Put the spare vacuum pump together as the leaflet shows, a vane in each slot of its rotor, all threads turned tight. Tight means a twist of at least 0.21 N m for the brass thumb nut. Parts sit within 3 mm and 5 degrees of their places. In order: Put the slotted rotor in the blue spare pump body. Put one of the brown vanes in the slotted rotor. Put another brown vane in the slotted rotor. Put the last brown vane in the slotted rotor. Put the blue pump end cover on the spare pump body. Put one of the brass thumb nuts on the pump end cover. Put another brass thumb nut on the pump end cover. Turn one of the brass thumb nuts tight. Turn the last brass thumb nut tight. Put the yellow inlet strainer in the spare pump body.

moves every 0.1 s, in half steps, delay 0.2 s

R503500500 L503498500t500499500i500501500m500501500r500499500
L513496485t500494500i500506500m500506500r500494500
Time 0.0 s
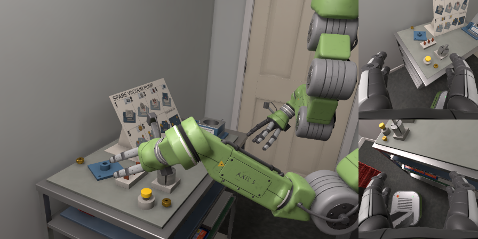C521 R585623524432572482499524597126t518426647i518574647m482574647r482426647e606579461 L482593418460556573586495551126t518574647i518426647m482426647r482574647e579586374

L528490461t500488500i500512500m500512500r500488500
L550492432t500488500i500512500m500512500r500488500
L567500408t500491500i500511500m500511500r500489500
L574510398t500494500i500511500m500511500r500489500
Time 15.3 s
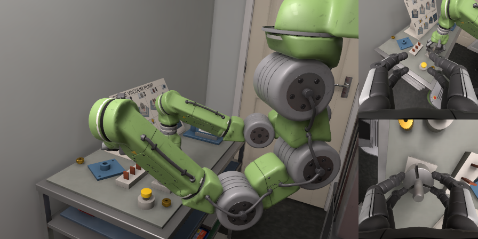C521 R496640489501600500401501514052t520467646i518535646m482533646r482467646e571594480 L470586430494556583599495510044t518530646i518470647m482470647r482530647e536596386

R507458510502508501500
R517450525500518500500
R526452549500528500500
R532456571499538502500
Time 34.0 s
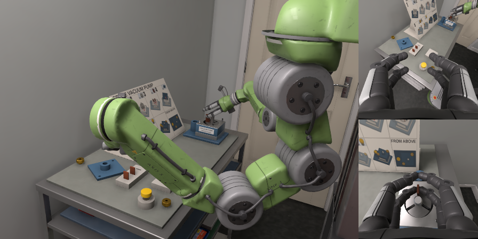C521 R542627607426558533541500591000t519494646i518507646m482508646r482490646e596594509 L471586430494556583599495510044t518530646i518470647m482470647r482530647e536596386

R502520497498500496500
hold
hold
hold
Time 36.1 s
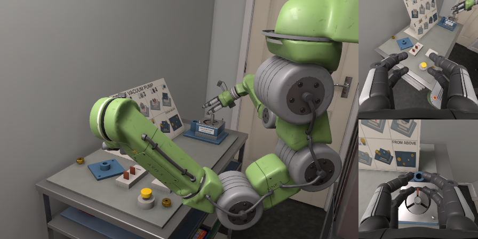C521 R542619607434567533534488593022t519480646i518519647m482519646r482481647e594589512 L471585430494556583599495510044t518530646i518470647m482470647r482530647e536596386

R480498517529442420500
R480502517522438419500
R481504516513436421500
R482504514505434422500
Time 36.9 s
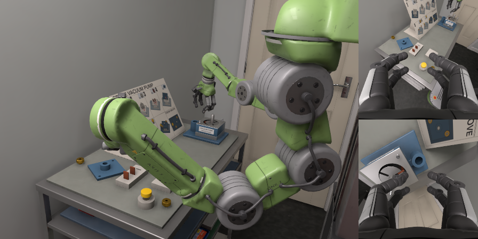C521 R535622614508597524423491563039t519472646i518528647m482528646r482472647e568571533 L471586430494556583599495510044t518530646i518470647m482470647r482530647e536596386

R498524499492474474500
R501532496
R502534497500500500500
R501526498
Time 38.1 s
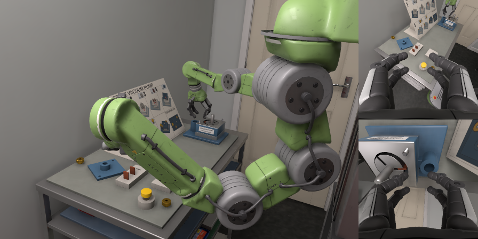C521 R534632615525595520411514544039t519472646i518528647m482528646r482472647e561567537 L471586430494556583599495510044t518530646i518470647m482470647r482530647e536596386

R501508498
R501506498500498500500
R501504498
hold
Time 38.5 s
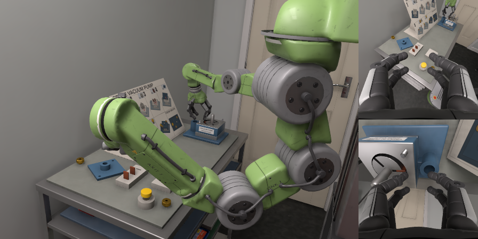C521 R534634615525595520411514544039t519472646i518528647m482528646r482472647e560568538 L471586430494556583599495510044t518530646i518470647m482470647r482530647e536596386

R501498496
hold
hold
R502498497
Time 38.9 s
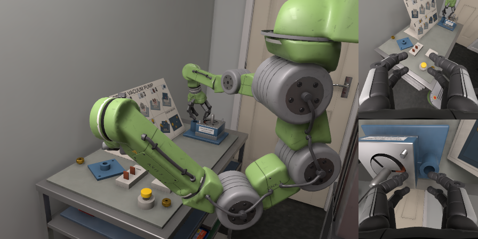C521 R534634615525595521411514544039t519472646i518528647m482528646r482472647e560568538 L471586430494556583599495510044t518530646i518470647m482470647r482530647e536596386

R505498496e504510495
R509498494
R510498493
R509496494
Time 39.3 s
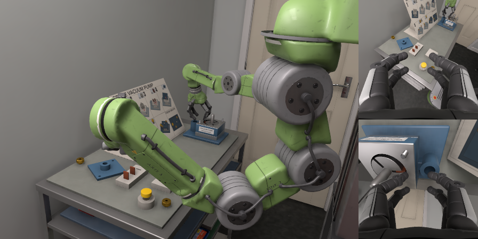C521 R535634615525595521411514544039t519473646i518528647m482528646r482472647e561569537 L471586430494556583599495510044t518530646i518470647m482470647r482530647e536597386

R508480496
R505462496
R501454496
R500454497
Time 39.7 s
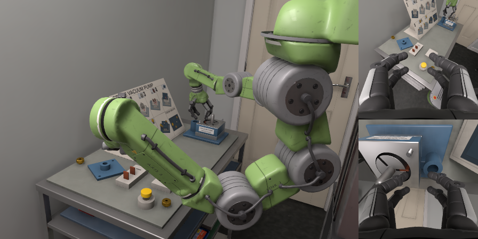C521 R536631615525595521411514544039t519473646i518528647m482528646r482472647e562569536 L471586430494556583599495510044t518530646i518470647m482470647r482530647e536597386

R500468497
R501480498
hold
hold
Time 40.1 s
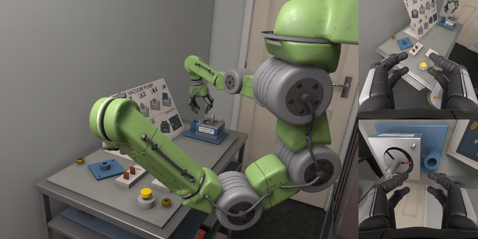C521 R536624615525595521411514544039t519473646i518528647m482528646r482472647e562567536 L471586430494556583599495510044t518530646i518470647m482470647r482530647e536597386

hold
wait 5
R500510497
R498522499
R496528499
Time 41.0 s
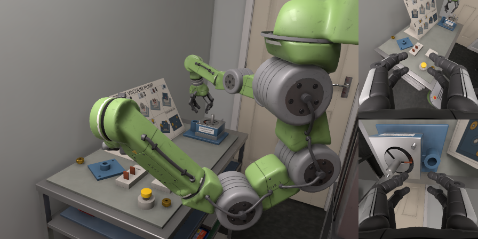C521 R536624615525595521411514544039t519473646i518528647m482528646r482472647e562567536 L471586430494556583599495510044t518530646i518470647m482470647r482530647e536597386

R496528499
R497528498
R498526499502502501500
R498518499
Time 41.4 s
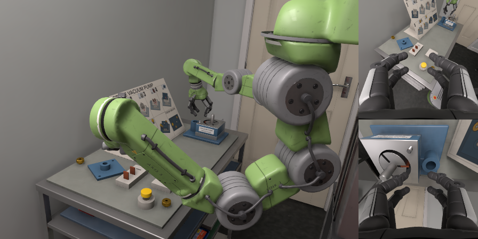C521 R535630615525595520411514544039t519473646i518528647m482528646r482472647e561568537 L471586430494556583599495510044t518530646i518470647m482470647r482530647e536597386

R501512498
hold
R502500497
hold
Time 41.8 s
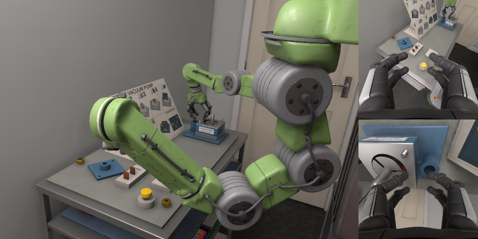C521 R535634615525595521411514544039t519473646i518528647m482528646r482472647e561569537 L471586430494556583599495510044t518530646i518470647m482470647r482530647e536597386

Rt500499501
hold
R505498496
R509500494
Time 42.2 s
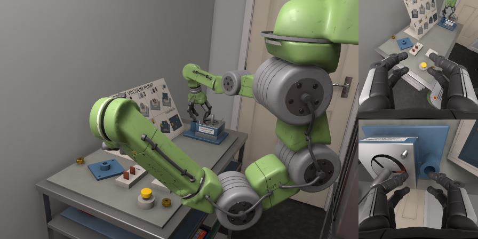C521 R535634615525595521411514544039t519472647i518528647m482528646r482472647e561569537 L471586430494556583599495510044t518530646i518470647m482470647r482530647e536597386

R510500493
R510496493
R508482496
R504464498
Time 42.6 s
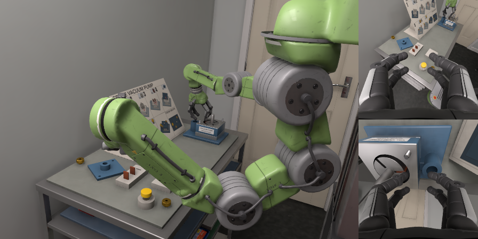C521 R536634614525595521411514544040t519472647i518528647m482528646r482472647e562570536 L471586430494556583599495510044t518530646i518470647m482470647r482530647e536597386

R500452497
R501454496
R501466496
R501480498
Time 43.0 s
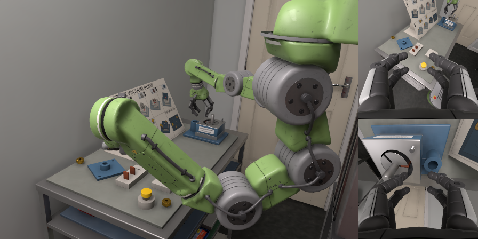C521 R536626614525595521411513544040t519472647i518528647m482528646r482472647e562568536 L471586430494556583599495510044t518530646i518470647m482470647r482530647e536597386

R501492498
hold
hold
hold
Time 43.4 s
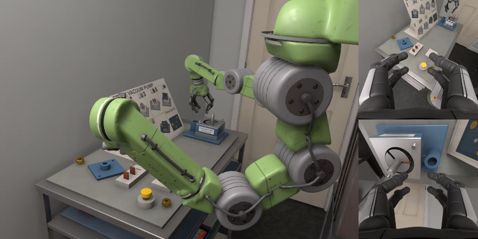C521 R536624614525595521411513544040t519472647i518528647m482528646r482472647e562567536 L471586430494556583599495510044t518530646i518470647m482470647r482530647e536597386

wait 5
R501510498
R500522500
R498528499500498500500
R498528499
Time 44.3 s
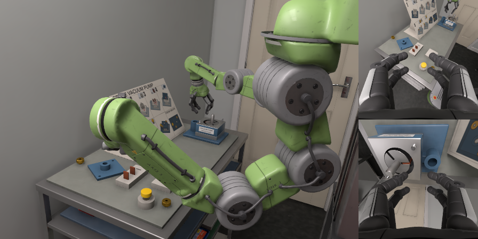C521 R536626614525595521412514545040t519472647i518528647m482528646r482472647e562567536 L471586430494556583599495510044t518530646i518470647m482470647r482530647e536597386

R498528499
R498526499
R500518497
R502510497
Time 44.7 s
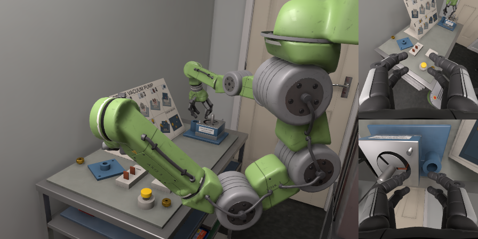C521 R536633615525595521411514544040t519472647i518528647m482528646r482472647e562569537 L471586430494556583599495510044t518530646i518470647m482470647r482530647e536597386

hold
R501500498
hold
hold
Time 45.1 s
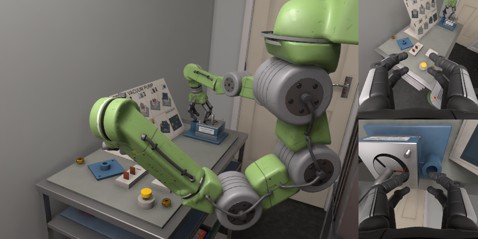C521 R536634615525595521411514544040t519471647i518528647m482528646r482472647e562569537 L471586430494556583599495510044t518530646i518470647m482470647r482530647e536597386

R501496496t500501499
R498492496
R498496496
R500502497
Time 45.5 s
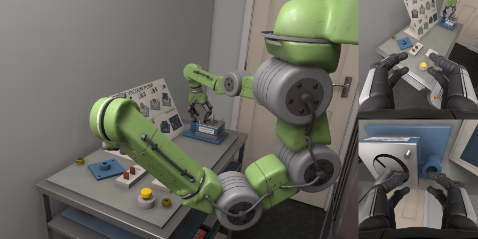C521 R535634615525595521411514544039t519472646i518528647m482528646r482472647e561569536 L471586430494556583599495510044t518530646i518470647m482470647r482530647e536597386

hold
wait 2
R502500497
hold
hold
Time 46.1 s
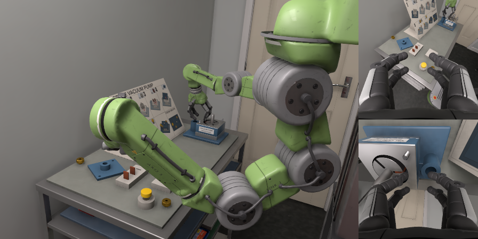C521 R535634615525595521411514544039t519472646i518528647m482528646r482472647e561569536 L471586430494556583599495510044t518530646i518470647m482470647r482530647e536597386

hold
R502500497
hold
R501500498
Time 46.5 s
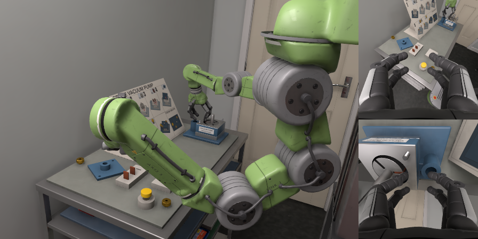C521 R535635615525595521411514544039t519472646i518528647m482528646r482472647e561570536 L471586430494556583599495510044t518530646i518470647m482470647r482530647e536597386

hold
hold
hold
R502498497
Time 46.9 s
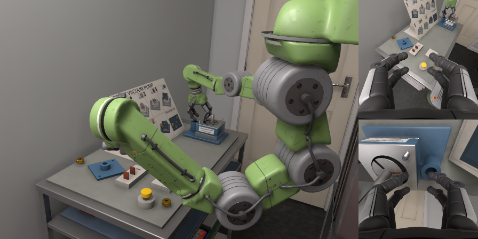C521 R535635615525595521411514544039t519472646i518528647m482528646r482472647e561570537 L471586430494556583599495510044t518530646i518470647m482470647r482530647e536597386

R502500497
hold
hold
hold
R501500498
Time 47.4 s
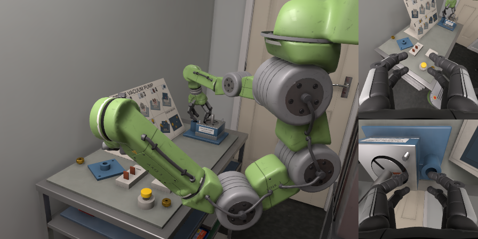C521 R535635615525595521411514544039t519473646i518528647m482528646r482472647e561570537 L471586430494556583599495510044t518530646i518470647m482470647r482530647e536597386

hold
R502500497t500499501
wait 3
R504500495
R506500492
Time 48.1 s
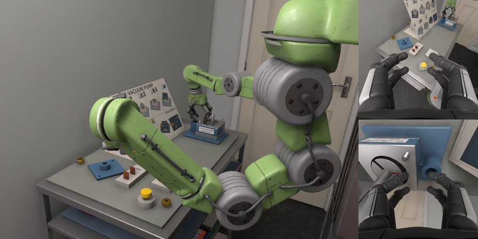C521 R535636615525595521411514544039t519473647i518528647m482528646r482472647e561570537 L471586430494556583599495510044t518530646i518470647m482470647r482530647e536597386

R507500490t500498501
R509498491t500497501
R508482493t500495501
R506464495t500493501
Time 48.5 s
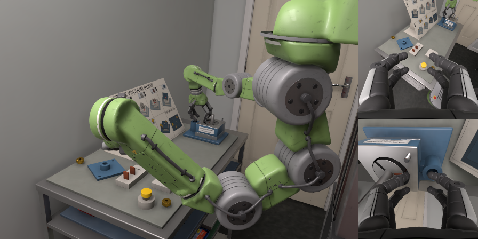C521 R536635614525595521411514544035t518476646i518528647m482528646r482472647e562571535 L470586430494556583599495510044t518530646i518470647m482470647r482530647e536597386

R502452497t500493501e499490502
R501452498t500499500
R501466498t500502500
R501480498
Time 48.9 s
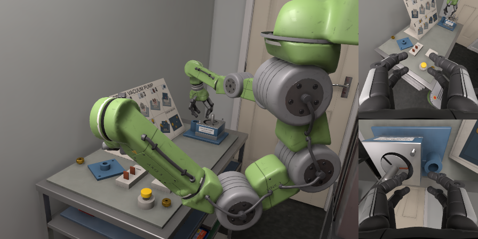C521 R536628613524595521411513544042t518469647i518528647m482528646r482472647e563570535 L471586430494556583599495510044t518530646i518470647m482470647r482530647e536597386

hold
hold
hold
hold
hold
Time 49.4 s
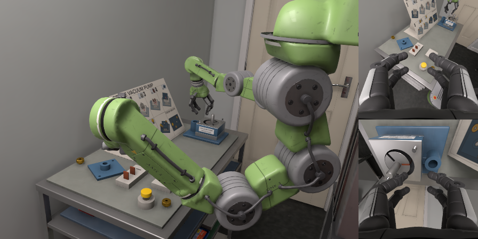C521 R536625613525595521411514544040t518472647i518528647m482528646r482472647e562569535 L471586430494556583599495510044t518530646i518470647m482470647r482530647e536597386

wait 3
R501492498
R499486494t500504500i500497500m500498500r500503500
R490478480497492500500t500510500i500491500m500492500r500508500
R477474461493484500500t500513500i500487500m500488500r500512500
R460476436490476500500t500509499i500488499m500488500r500512500
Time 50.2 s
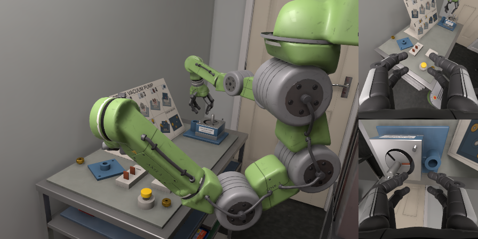C521 R536624613525595521411514543037t518474647i518527647m482527646r482473647e562568534 L471586430494556583599495510044t518530646i518470647m482470647r482530647e536597386

R445484413488470499500t500507499i500494499m500495500r500505500
R436492398487464498500i500496500m500495500r500505500
R432496396486462499500t500504499i500495499m500496499r500504499e479514450 Le497498500
R431500395486462499500t500510496i500485494m500486494r500515494e481512451
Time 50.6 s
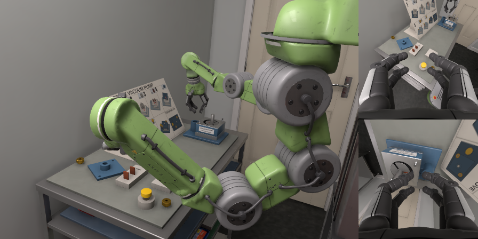C521 R525620596521596518404517521012t518486646i518515646m482516647r482484647e560570525 L471586430494556583599495510044t518530646i518470647m482470647r482530647e536597386

R432504396486462499500t500501500i500497499m500497499r500503499e481508451
R432506396487462501500t500497501i500503501m500501501r500498501e480506456
R431506395487462501500e479506457
R431508395487462501500t500497501i500505502
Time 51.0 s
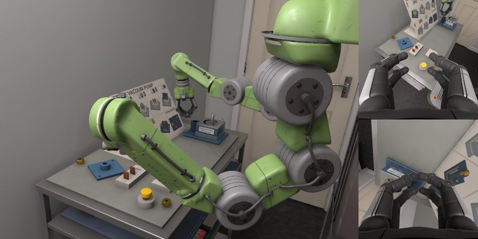C521 R512620577517597515402518496000t518491645i518507644m482509644r482493644e557573515 L470586430494556583599495510044t518530646i518470647m482470647r482530647e536596386

R431508395486462502500
R432510396488460503500
R432508396488460503500
R434508397490462503500
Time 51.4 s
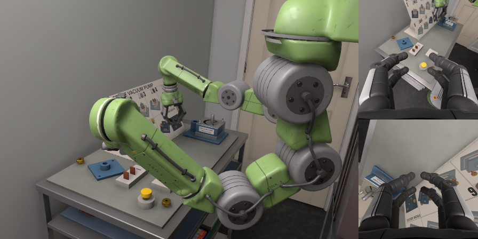C521 R497622555513599511407515467010t518487646i518513646m482512646r482487646e552573506 L470586430494556583599495510044t518530646i518470647m482470647r482530647e536596386

R434510397490462503500
R434512397491462506500
R432512396491462506500
R433514399491462506500e462506467 Le497498500
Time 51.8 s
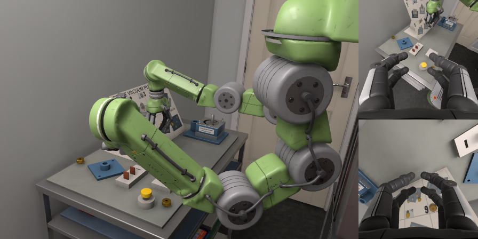C521 R482624533508599507420511441010t518487646i518513647m482513646r482487646e547573498 L470586430494556583599495510044t518530646i518470647m482470647r482530647e536596386

R434516400491460506500
R438520405492462507500
R444522414494466505500
R457528434496472505500
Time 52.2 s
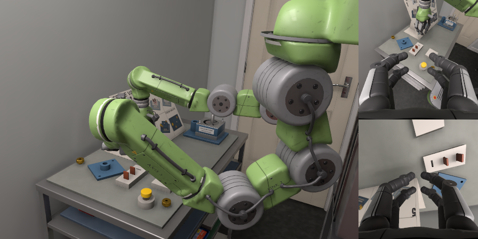C521 R467628512504600503439505421010t518487646i518513647m482513646r482487646e539574490 L470586430494556583599495510044t518530646i518470647m482470647r482530647e536596386

R471530454496480505500
R488530479498490503500
R499526494498496503500
R504516501
